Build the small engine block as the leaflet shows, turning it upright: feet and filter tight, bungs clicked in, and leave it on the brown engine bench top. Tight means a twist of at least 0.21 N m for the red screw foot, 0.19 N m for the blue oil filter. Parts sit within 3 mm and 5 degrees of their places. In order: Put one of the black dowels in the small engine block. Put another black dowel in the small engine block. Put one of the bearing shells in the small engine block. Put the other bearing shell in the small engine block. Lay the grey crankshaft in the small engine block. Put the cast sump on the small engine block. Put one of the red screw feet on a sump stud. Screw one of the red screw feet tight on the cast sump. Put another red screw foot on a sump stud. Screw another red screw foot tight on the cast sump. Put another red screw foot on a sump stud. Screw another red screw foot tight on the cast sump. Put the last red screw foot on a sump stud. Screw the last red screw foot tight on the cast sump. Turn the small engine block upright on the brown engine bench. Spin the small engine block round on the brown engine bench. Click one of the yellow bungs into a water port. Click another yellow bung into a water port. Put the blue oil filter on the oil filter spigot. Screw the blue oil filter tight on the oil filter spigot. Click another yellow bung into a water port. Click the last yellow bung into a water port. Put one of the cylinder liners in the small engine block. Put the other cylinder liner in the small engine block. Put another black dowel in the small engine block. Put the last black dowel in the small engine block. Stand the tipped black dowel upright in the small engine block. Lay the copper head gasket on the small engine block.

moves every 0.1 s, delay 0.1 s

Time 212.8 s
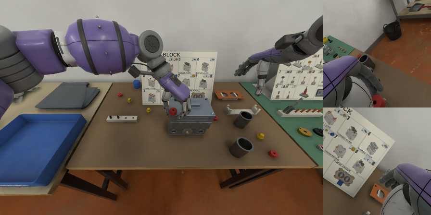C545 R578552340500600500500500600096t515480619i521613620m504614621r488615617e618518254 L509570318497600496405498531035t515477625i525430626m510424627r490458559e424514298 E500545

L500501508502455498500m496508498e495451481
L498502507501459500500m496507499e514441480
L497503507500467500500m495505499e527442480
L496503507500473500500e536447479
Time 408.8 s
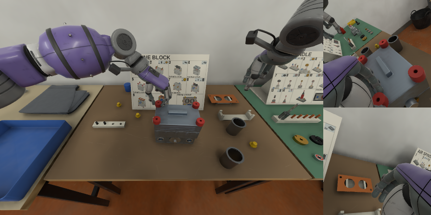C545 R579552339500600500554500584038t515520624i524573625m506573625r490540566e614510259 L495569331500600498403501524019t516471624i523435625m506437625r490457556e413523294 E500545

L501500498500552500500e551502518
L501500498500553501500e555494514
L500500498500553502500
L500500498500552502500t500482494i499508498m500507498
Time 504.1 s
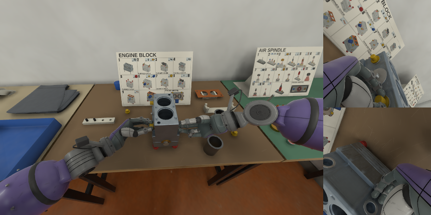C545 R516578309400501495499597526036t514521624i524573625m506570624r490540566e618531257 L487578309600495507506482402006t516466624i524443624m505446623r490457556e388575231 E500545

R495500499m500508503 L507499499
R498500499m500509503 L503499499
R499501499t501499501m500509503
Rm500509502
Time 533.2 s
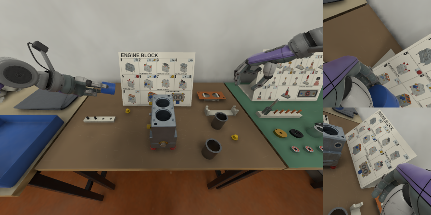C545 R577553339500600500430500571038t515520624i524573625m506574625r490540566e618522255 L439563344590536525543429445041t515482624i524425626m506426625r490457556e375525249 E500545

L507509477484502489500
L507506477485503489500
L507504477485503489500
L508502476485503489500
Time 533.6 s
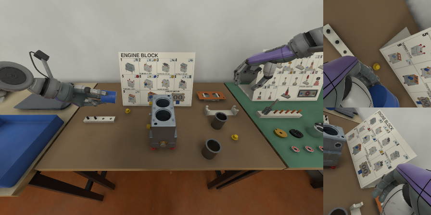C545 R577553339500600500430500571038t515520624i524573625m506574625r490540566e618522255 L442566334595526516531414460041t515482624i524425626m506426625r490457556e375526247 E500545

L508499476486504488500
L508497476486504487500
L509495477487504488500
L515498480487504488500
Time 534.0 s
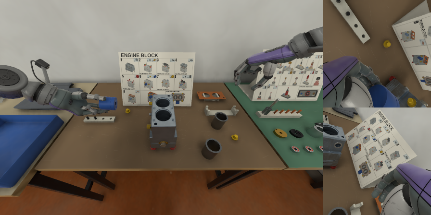C545 R577553339500600500430500571038t515520624i524573625m506574625r490540566e618522255 L446564324599511508513403478041t515482624i524425626m506426625r490457556e374527244 E500545

L523504485489504489500e501499508
L533515496493503493500
L539524507
L541529511
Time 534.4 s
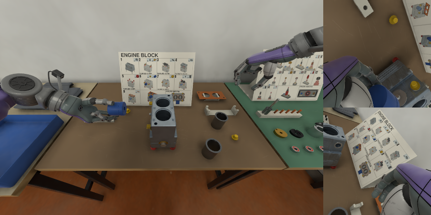C545 R577553339500600500430500571038t515520624i524573625m506574625r490540566e618522255 L459569320600499502499400491041t515482624i524425626m506426625r490457556e376528251 E500545

L538527511500500501500
L528520508
L518513505
L508506503
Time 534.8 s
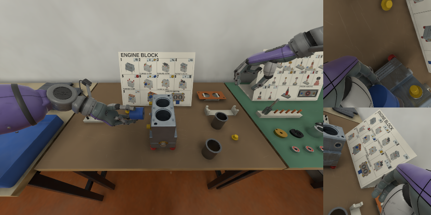C545 R577553339500600500430500571038t515520624i524573625m506574625r490540566e618522255 L471577323600500501500400491041t515482624i524425626m506426625r490457556e380530261 E500545

hold
hold
hold
L505501500500500501500
L509501500
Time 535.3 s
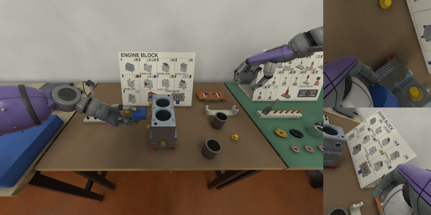C545 R577553339500600500430500571038t515520624i524573625m506574625r490540566e618522255 L473578324600500502500400491041t515482624i524425626m506426625r490457556e381531263 E500545

L509500500500500501500
L507500500
L506500500
L506500500
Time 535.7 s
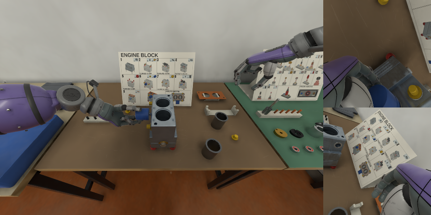C545 R577553339500600500430500571038t515520624i524573625m506574625r490540566e618522255 L476579324600501502502400491041t515482624i524425626m506426625r490457556e382531265 E500545

hold
L502500500
hold
hold
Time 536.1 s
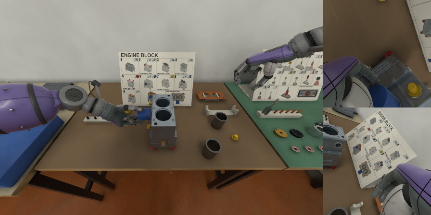C545 R577553339500600500430500571038t515520624i524573625m506574625r490540566e618522255 L478579324600501502501400491041t515482624i524425626m506426625r490457556e383531266 E500545

L500500500508500501500t501485497i499508498m500507498
L499500500518500501500t501500500i500501500m500501500e495500491
L500500500532500500500t500501500i500499500m500499500
L500500500542500500500
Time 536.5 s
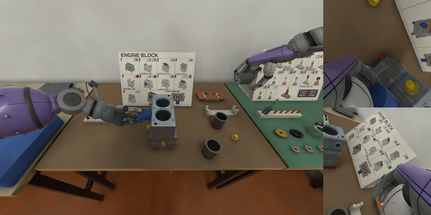C545 R577553339500600500430500571038t515520624i524573625m506574625r490540566e618522255 L477579324600501502502404474043t516483624i524424626m506425626r490457556e382531264 E500545

L499500500539500501500t499497500i500501500m501501500r500503510
L499500500527500501500t499491499i499504499m500504499r500503509
L500500500521500500500t500485498i499507499m500508498r500501505
L500500500520500499500t501480496i499510498m500511497r500499498
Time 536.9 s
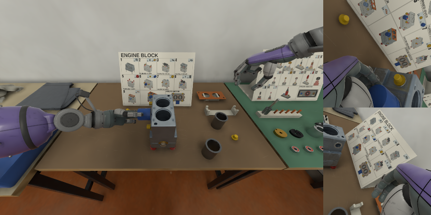C545 R577553339500600500430500571038t515520624i524573625m506574625r490540566e618522255 L477579324600501502502431428043t515482624i524424625m506425626r490460564e379537257 E500545

L500500499520500499500t501481496m500510497r500500497
L501500500519499500500t501483497i499509499r500500497
L501500500518499500500t501485498i499508499m500509498r500500497
L501500500517500500500t501486498i499507499m500508498
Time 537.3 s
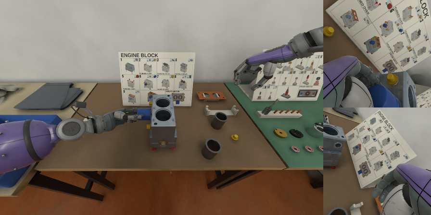C545 R577553339500600500430500571038t515520624i524573625m506574625r490540566e618522255 L478579324600500502502451413041t515482624i524425625m506425625r490459560e379545252 E500545

L501500499516500500500t501487498m500507498r500499497
L501500500516500500500t500488498i499506499
L501500500517500499500t500489498m501506498r500499498
L502500499521500499500i500505499r500499498
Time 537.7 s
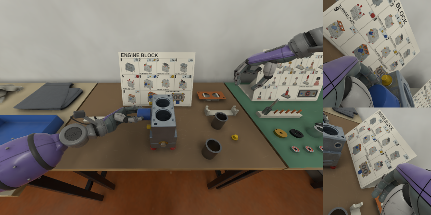C545 R577553339500600500430500571038t515520624i524573625m506574625r490540566e618522255 L478579324600500502502473404042t516482625i524425625m505425625r490458557e382562244 E500545

L501500500529500500500e546567468
L501500500534500500500t500488498i499506499m500507498
L500500500528500499500t501486498i499507499m500508498
L500500499514500499500t501485497i499508499m500509498
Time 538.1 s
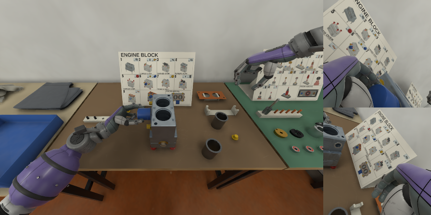C545 R577553339500600500430500571038t515520624i524573625m506574625r490540566e618522255 L477579324600499502502514401042t516482624i524424625m506425625r490457555e399587231 E500545

hold
hold
Lt500487498i499508499m500508498
L500500500497500500500t500494499i499504499m500504499
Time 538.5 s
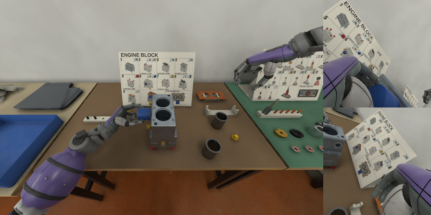C545 R577553339500600500430500571038t515520624i524573625m506574625r490540566e618522255 L477579324600499502502521402042t516481624i524424625m506425625r490457555e407593229 E500545

L500500500493500500500t500501500i499500500m500501500
L500499500483500500500i500499500m500499500
L501499500474500500500t501501500i500498500m500498500
L501499499472500500500t501502500i500498500m500497500e448440528
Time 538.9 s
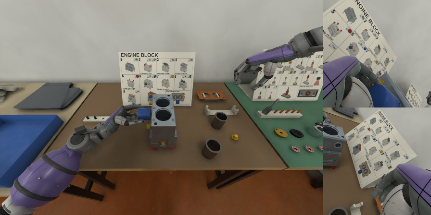C545 R577553339500600500430500571038t515520624i524573625m506574625r490540566e618522255 L478579324600499502502503400045t515483624i524423625m506423626r490457555e400588231 E500545

L500500500474500500500i500497500
L499501500475500500500t500502500e470440530
L498500500474500500500i500499500r500501504e479444528
L498500499473500500500t499501500r500503506e488456522
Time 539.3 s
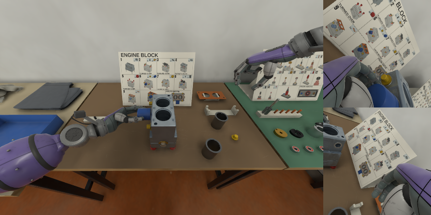C545 R577553339500600500430500571038t515520624i524573625m506574625r490540566e618522255 L478579324600499502501465406049t516485624i524420625m506421626r490457555e382563243 E500545

L498500500472500500500r500503507
L499500501471499500500r500501506
L500500501469500500500r500500504
L500500501460500500500r500499503
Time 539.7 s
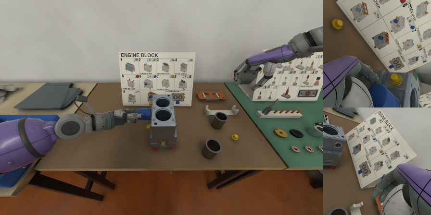C545 R577553339500600500430500571038t515520624i524573625m506574625r490540566e618522255 L477579324600500503502426433050t515486624i524420625m506421626r490460564e379549252 E500545

L500500500452500500500r500500502
L500499500448500500500
L501499500448500500500
L501499501448501499500
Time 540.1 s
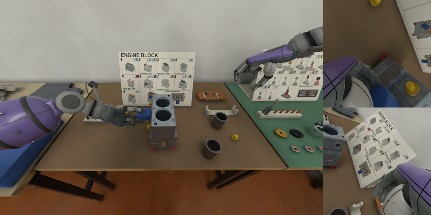C545 R577553339500600500430500571038t515520624i524573625m506574625r490540566e618522255 L477579324600502503502400498050t515486624i524420625m506421626r490460566e384548262 E500545

L501500501447501499500
L502500501447501499500
L502500500448500499500e527505531
L502500500449500499500
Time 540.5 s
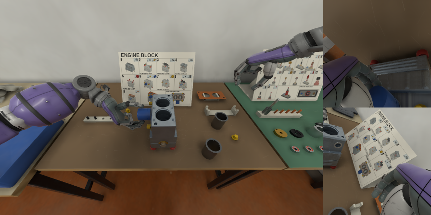C545 R577553339500600500430500571038t515520624i524573625m506574625r490540566e618522255 L477579324600502501501421561050t515486624i524420625m506421626r490460566e392550272 E500545

L501500501448500499500
L501500501449500499500
L501501500454500499500
L501501500474500499500
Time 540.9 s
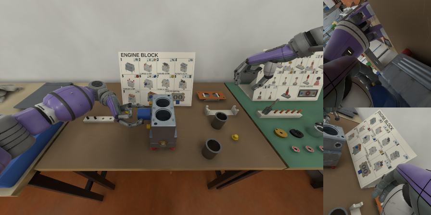C545 R577553339500600500430500571038t515520624i524573625m506574625r490540566e618522255 L477578324600502500501485599050t515486624i524420625m506421626r490460566e403554282 E500545

L501501500492500499500
hold
hold
L500500500503500500500t500496500i500504500m500504500
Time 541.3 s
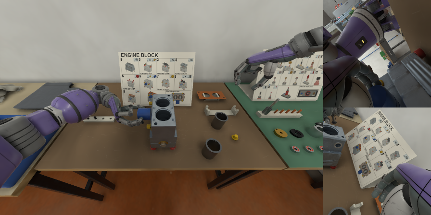C545 R577553339500600500430500571038t515520624i524573625m506574625r490540566e618522255 L477579324600501499501500600050t515486624i524420625m506421626r490460566e407557284 E500545

L500500500508500500500t500495500i500505500m500505500
L500499500517500500500t500495500i500505500m500505500
L500500500527500500500t500495500i499502500m500503499e485488494
L500500500538500501500t500483497i499507499m500508497r500500498
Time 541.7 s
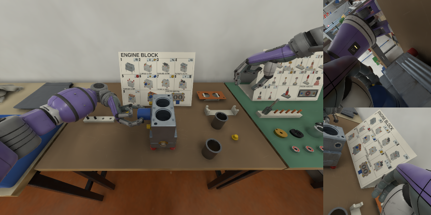C545 R577553339500600500430500571038t515520624i524573625m506574625r490540566e618522255 L477579324600501499501482598044t516483624i524424625m506424626r490460566e405556283 E500545

L500500500547500501500t501472493i498512498m500513496r500500497
L500500499551500501500t501475494i499511498m500512497
L500500499552500501500i499512498m500513497r500500497
L499500499552500501500t501479495i499510498m500511497r500500497
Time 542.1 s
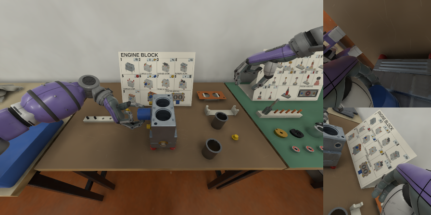C545 R577553338500600500430500571038t515520624i524573625m506574625r490540566e618522255 L478578324600502501501423564041t516481624i524425625m506425625r490460563e395551276 E500545

L499501499552500500500t500482497i499508499m500509498e475493468
L500501499551500500500t500485497i499506499m500508498r500500497
L500501499552500501500t499487497i500505499m501507498
L500501499552500501500t499489498i500504499m501506499r500499497
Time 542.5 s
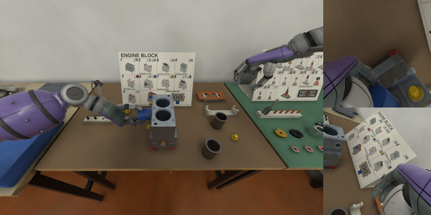C545 R577553339500600500430500571038t515520624i524573625m506574625r490540566e618522255 L478579324600501502502401484042t516482624i524426625m506425625r490460559e383549260 E500545

L500501499552500500500t499489498m501505499
L500501499552500500500r500499498
L500501499550500500500t499487498i499505499m500507498r500499499
L501501499541500500500t499486497i499506499r500499499
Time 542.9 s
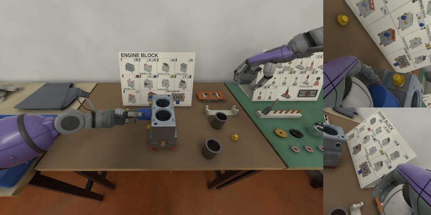C545 R577553339500600500430500571038t515520624i524573625m506574625r490540566e618522255 L478579324600501502502440420042t516482624i524425625m507424625r490459557e379551250 E500545

L501501499531500500500t499486498i499507499m500509498r500499499
L501501500526500499500r500499499
L502501500526500499500t500486498i499508499
L501501500531500499500i499507499
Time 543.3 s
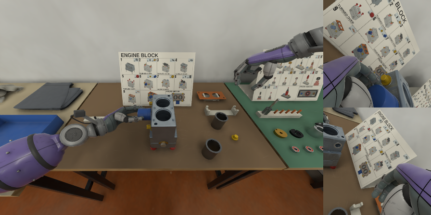C545 R577553339500600500430500571038t515520624i524573625m506574625r490540566e618522255 L478579324600500501501475403042t515481624i524425625m506424625r490457556e383564243 E500545

L501502500536500499500
L500503499531499498500
L500502499516499498500t501487498i499505500m500507499
hold
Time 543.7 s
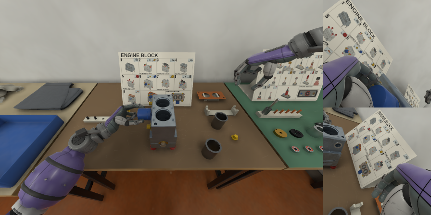C545 R577553339500600500430500571038t515520624i524573625m506574625r490540566e618522255 L478579324600499502502520402042t515482624i524425625m506425625r490457556e406592229 E500545

Lt500488498
Lt499489498i499505499m500507498
L500501500499500500500t500494499i500503499m500504499
L500501500496500500500t500499500i500501500m500501500
L500501500489501500500t500501500i500499500m500499500
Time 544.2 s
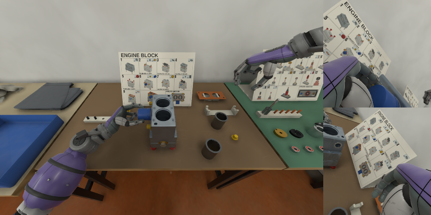C545 R577553339500600500430500571038t515520624i524573625m506574625r490540566e618522255 L478579324600499502502520402043t516482624i524425625m506424626r490457556e408593229 E500545

L501500500479501500500t500502500i499498500m500498500
L501500500473500500500t500502500i499498500m500498500e446450522
L500499500472500500500t500503500i500498500m500497500
L499499500472500500500i500497500
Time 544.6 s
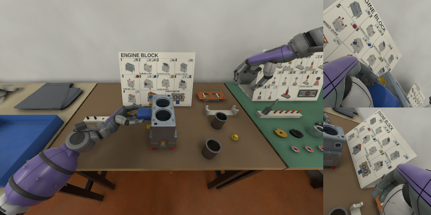C545 R577553339500600500430500571038t515520624i524573625m506574625r490540566e618522255 L478579324600499502502489401047t515484625i524422626m506422626r490457556e389575237 E500545

L498500500473500500500i500498500r500500501e470438532
L498501499471499500500i500499500r500501505e482452524
L499500499467499500500r500503506
L499500501465499500500i500501500m500501500r500503507
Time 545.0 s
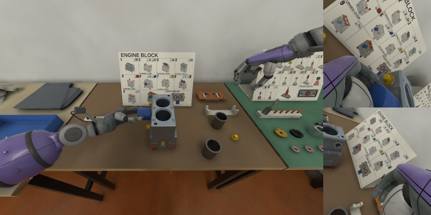C545 R577553339500600500430500571038t515520624i524573625m506574625r490540566e618522255 L478579323600500502502450413051t515486625i524420626m506420626r490458559e380555247 E500545

L499500501461500500500r500501505
L500500501454500500500r500500504e506494521
L500500501450500500500
L501500500449500499500
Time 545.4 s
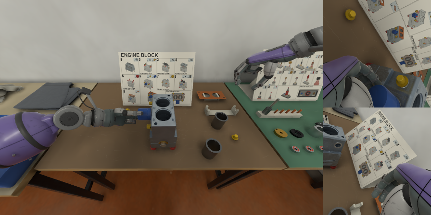C545 R577553339500600500430500571038t515520624i524573625m506574625r490540566e618522255 L477579324600501503502413450050t515486625i524421626m506421626r490460565e381552253 E500545

L501500500449500499500
L501499500448501499500e521500535
L501499500449501499500t500499500
L502499501450501499500
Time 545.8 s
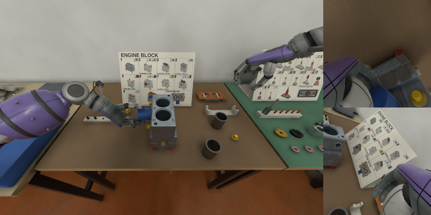C545 R577553339500600500430500571038t515520624i524573625m506574625r490540566e618522255 L477579324600502502501403524050t515486625i524421626m506421626r490460566e388553266 E500545

L502500501449501499500
L502501500448500499500
L502501500449500499500
L501501500449500499500
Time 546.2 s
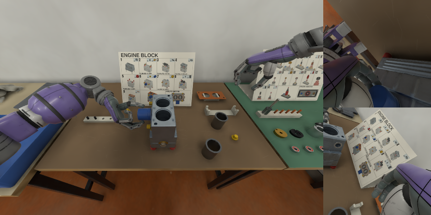C545 R577553339500600500430500571038t515520624i524573625m506574625r490540566e618522255 L477579324600502500501454589050t515486625i524421626m506421626r490460566e402557280 E500545

L501500501463500499500
L501501500482500500500
hold
hold
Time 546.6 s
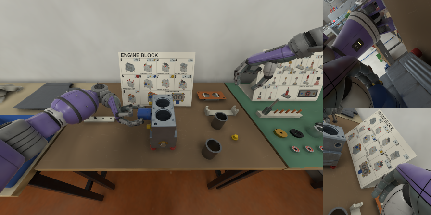C545 R577553339500600500430500571038t515520624i524573625m506574625r490540566e618522255 L478579324600502499501495600050t515486625i524421626m506421626r490460566e407559282 E500545

Li500501500m500502500
L500500500504500500500t500495500i500505500m500505500
L500500500508500500500
L500500500517500500500t500495500i500504500e491492498
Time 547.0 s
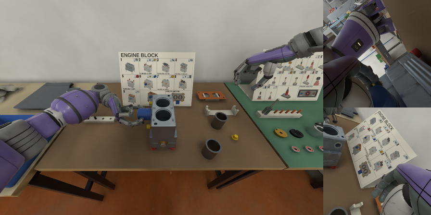C545 R577553339500600500430500571038t515520624i524573625m506574625r490540566e618522255 L478579324600502499501490600044t516484625i524424626m506424626r490460566e407559282 E500545

L500500500527500500500t500490498i499504499m500505498r500500499
L500500500538500500500t501480495i499509498m500510496r500500497
L500500500546500500500t501476494i499511498m500512496
L499500500550500501500t500479495i499509498m500510497r500500497
